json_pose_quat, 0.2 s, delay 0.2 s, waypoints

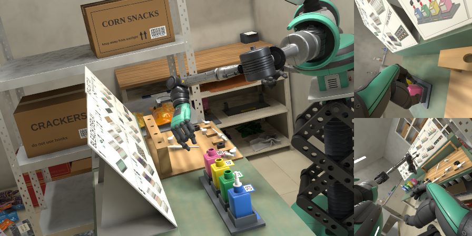R 197 -5 183, -59 80 -1, 81 59 -1, 51, tips 15 14 124, 24 80 126, 6 80 125, -10 40 66, -21 39 60. L 434 506 125, -40 6 -91, -9 -100 -2, 21, tips 15 -22 124, 15 -72 125, 7 -43 74, -10 -40 66, -22 -39 60. Base. Camera -65 1720 707, 38 -86 -34, -93 -34 -17
{"right": {"position": [0.197, -0.005, 0.183], "rotation": [0.628, -0.323, -0.634, -0.315], "gripper": 0.051, "thumb": [0.015, 0.014, 0.124], "index": [0.024, 0.080, 0.126], "middle": [0.006, 0.080, 0.125], "ring": [-0.010, 0.040, 0.066], "little": [-0.021, 0.039, 0.060]}, "left": {"position": [0.434, 0.506, 0.125], "rotation": [0.021, -0.978, 0.043, 0.205], "gripper": 0.021, "thumb": [0.015, -0.022, 0.124], "index": [0.015, -0.072, 0.125], "middle": [0.007, -0.043, 0.074], "ring": [-0.010, -0.040, 0.066], "little": [-0.022, -0.039, 0.060]}, "base": [0.000, 0.000, 0.000]}

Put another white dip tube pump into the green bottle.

{"right": {"position": [0.198, -0.006, 0.184], "rotation": [0.625, -0.325, -0.636, -0.315], "thumb": [0.015, 0.014, 0.125]}, "left": {"position": [0.476, 0.456, 0.110], "rotation": [0.005, -0.991, 0.005, 0.137], "index": [0.015, -0.071, 0.125], "middle": [0.006, -0.043, 0.073], "ring": [-0.010, -0.040, 0.065], "little": [-0.021, -0.039, 0.060]}}
